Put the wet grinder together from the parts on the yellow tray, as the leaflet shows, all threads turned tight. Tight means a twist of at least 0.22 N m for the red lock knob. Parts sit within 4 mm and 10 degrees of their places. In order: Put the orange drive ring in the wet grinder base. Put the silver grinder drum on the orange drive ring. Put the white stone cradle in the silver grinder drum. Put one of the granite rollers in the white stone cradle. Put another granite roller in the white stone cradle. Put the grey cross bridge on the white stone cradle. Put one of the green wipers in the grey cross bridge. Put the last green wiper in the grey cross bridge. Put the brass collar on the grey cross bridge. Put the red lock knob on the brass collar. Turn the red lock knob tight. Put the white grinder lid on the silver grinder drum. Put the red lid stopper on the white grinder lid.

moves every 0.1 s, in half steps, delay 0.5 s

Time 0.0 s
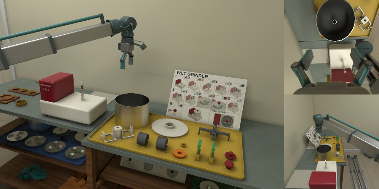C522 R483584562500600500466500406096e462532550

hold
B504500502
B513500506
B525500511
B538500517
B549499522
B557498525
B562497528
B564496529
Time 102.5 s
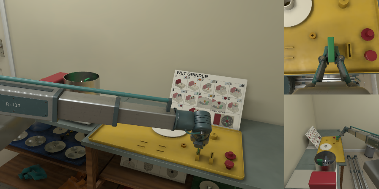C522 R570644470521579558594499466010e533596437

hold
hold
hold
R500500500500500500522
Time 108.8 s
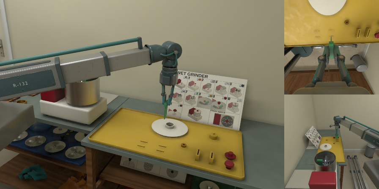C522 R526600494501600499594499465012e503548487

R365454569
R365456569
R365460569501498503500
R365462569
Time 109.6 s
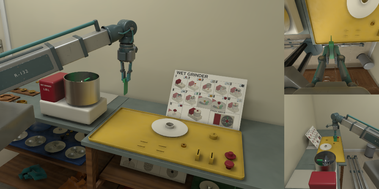C522 R479583519501600499594499466012e459534506

R362482572
R360486574
R362500572
R370520568
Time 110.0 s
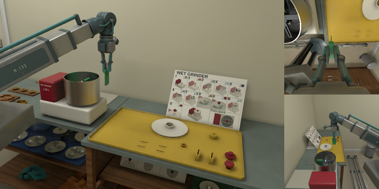C522 R455577531501600499594499466012e438529515

R400552553
R437578535
R472578516
R489560507502500501500
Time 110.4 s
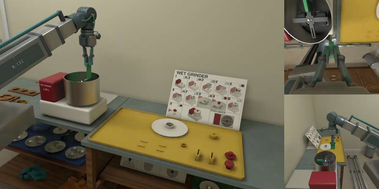C522 R430574544501600499594499466012e417527525

R497532503
hold
hold
hold
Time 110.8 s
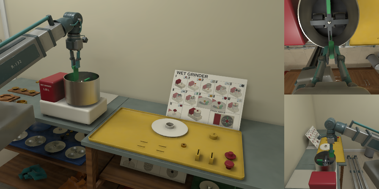C522 R416585551500600499594500466012e405537530

R502508501498500499500
R502518501496500499500
R502528501
R502534501
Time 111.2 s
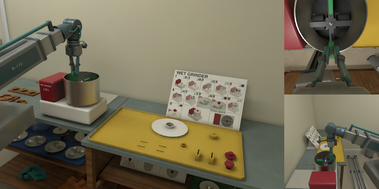C522 R416589551500600500594500466012e405540530

R500544500
R500556500
R500562500
R500560500
R500548500
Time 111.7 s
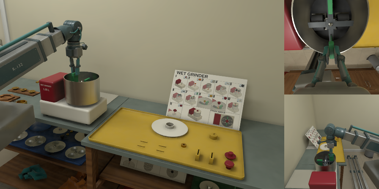C522 R416592551501600499594499466012e405542531

R500534500
R500518500
hold
hold
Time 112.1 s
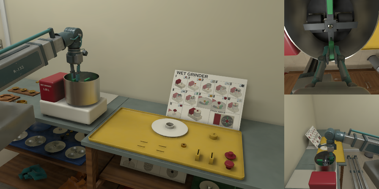C522 R416602552501600498594499466012e405552531

hold
R500500500500500500520
hold
hold
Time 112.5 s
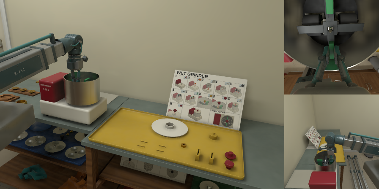C522 R416608551501600498594499466012e404556531

hold
hold
hold
hold
hold
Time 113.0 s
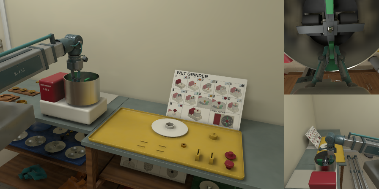C522 R416608551501600499594499466018e404556530

R500488500
R501472498
R505442497
R517422493500500500514
R552422481500496500500
R588438465500494500500
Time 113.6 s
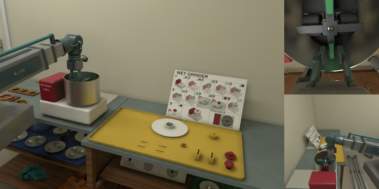C522 R416608551501600499594499466032e404555530

R620466451500490500500
R634490445500490500500
R637510444500488500500
R637520444500488500500
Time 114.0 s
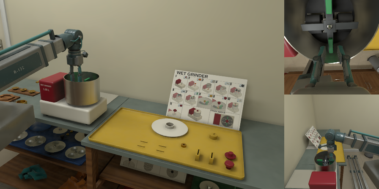C522 R417600551501600499594499466033e405549530

R637526444500488500500
R637530444501490498500
R636534446499490497500
R636538446499490497500
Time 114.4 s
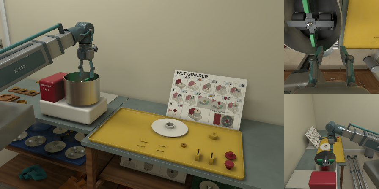C522 R438592542500600499596499472046e426542523

R634542447498490499500
R634544447500490500500
R632548447501490498500
R632548447501488498500
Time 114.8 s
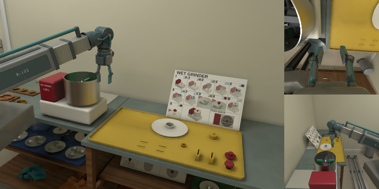C522 R459596534500600500597500478046e442545517

R630550446501488498500
R629552448500490500500
R629554448500490500500
R629554448500490500500
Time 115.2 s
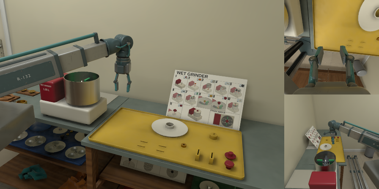C522 R486604523500600499599500484046e469552509

R629554448501490498500
R629556448501490498500
R627558449499490497500
R625564449498490499500
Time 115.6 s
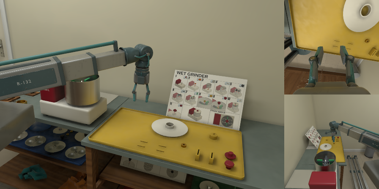C522 R509613514500600500600500491046e490560501

R617574453500490500500
R608584456500492500500
R584592465501494498500
R560590477501496498500
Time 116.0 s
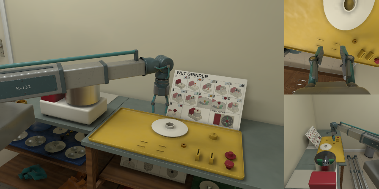C522 R532623504500600500600500497046e512568494

R531574487
R514552494
R503528499
hold
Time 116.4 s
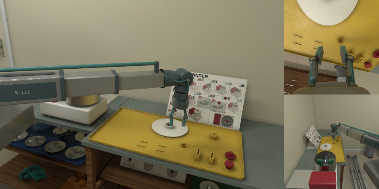C522 R553636496499600500600500503046e531581488

hold
hold
hold
hold
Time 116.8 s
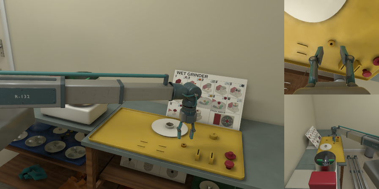C522 R559649494500600501600500504046e535590486

R500506500
R500516500
R498530499
R499540497
R499540497498500499500
R500532500
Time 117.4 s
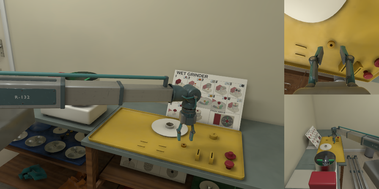C522 R559650494500600500600500504046e534591486

hold
R500506500
hold
R500500500500500500460
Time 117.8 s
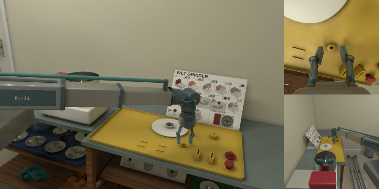C522 R558656493500600500600500504046e534596486

R500500500500500500460
R500500500500500500460
R500500500500500500460
R500500500500500500467
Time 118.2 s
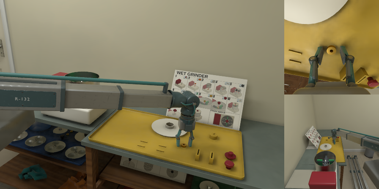C522 R558658493500600500600500504046e534598487

hold
hold
hold
hold
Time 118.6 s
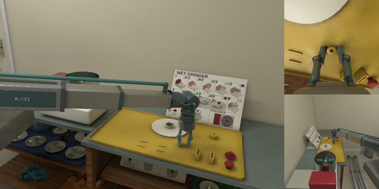C522 R558658493500600500600500504024e534598487

hold
R500488500
R497472501
R492442504
R480418511500498500500
R455402524
R428398536500496500500
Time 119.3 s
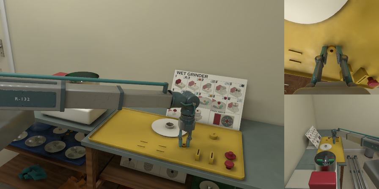C522 R558657493500600500600500504023e534598487

R405406548499496502500
R391416554499494502500
R385428561
R380436561502494501500
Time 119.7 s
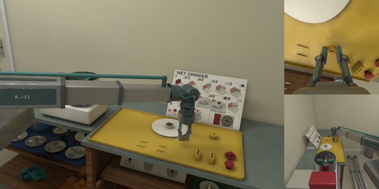C522 R555645495501600500600499505023e531587488

R380438561
R378440563502494501500
R378440563500494500500
R378442563499494502500
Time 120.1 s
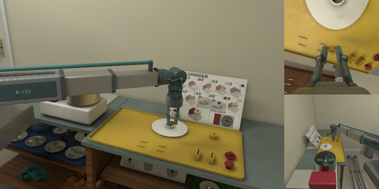C522 R540631503500600499600500508023e519576494

R378442563499494502500
R378444563
R378446563502494501500
R377448564502494501500
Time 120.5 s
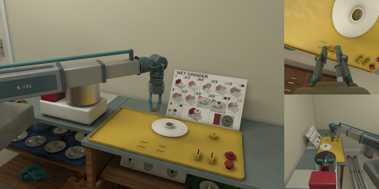C522 R516618516501600500599499511023e493564504

R375452564502494501500
R375454566499494502500
R373458565499494502500
R373460565
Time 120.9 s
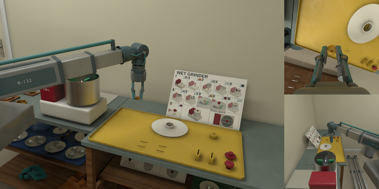C522 R497609525500600499599500514023e478557511

R371464565502494501500
R370468567502494501500
R370474567502494501500
R370478568499494502500
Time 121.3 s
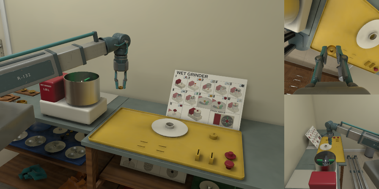C522 R472600538500600500598500518023e453548522

R370486568499494502500
R372494567499494502500
R393520555502496501500
R418542542502496501500
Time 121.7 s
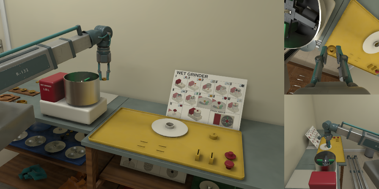C522 R449594550501600500598499522023e433543531

R455552524
R482544511
R497526503
R500512500
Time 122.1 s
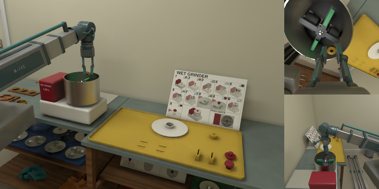C522 R426593562501600500597499525023e414543541

hold
hold
hold
R500508500
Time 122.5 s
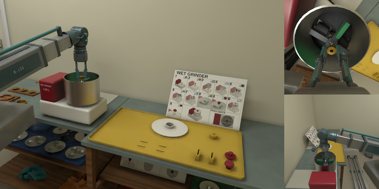C522 R421600565500600500597500526023e409548543

R500518500497502501500
R500528500
R500532500
R500530500
R500526500
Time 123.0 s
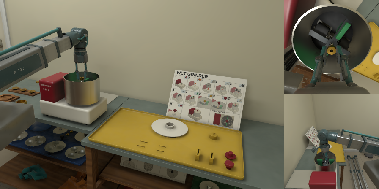C522 R421601565500600500597500526023e409550543

R500516500
hold
R500502500
hold
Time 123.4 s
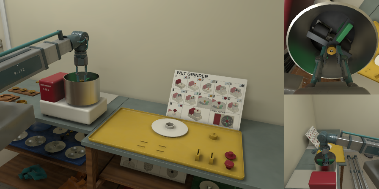C522 R421607565500600499597500525023e410554543

hold
R500502500500500500523
hold
hold
hold
